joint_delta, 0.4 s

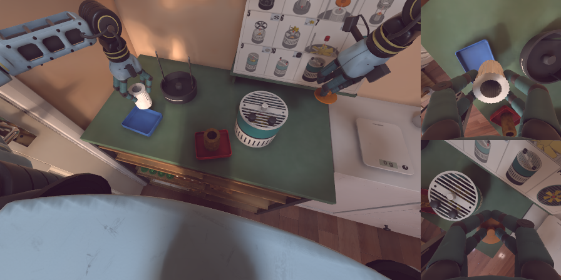R joints 106 52 -95 101 -83 81 -75, 522 -194 1071, 22 14 -97, 56 -83 0, 0, tips 19 -6 130, 19 7 130, -19 15 131, -19 -14 131. L joints 94 74 -98 103 -89 86 0, 455 369 964, 0 0 -100, 87 -49 0, 40, tips 19 28 131, 19 -29 131, -19 -27 131, -19 28 131. Torso joints 713. Base. Head 15 62. Camera 115 18 1394, 45 12 -88, 26 -97 0

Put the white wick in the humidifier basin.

R504501497501503500500500t500502500i500496499m500496499r500504499 L531284517253537548468485t500490498i500517496m500517495r500483495 B500500500 E500500
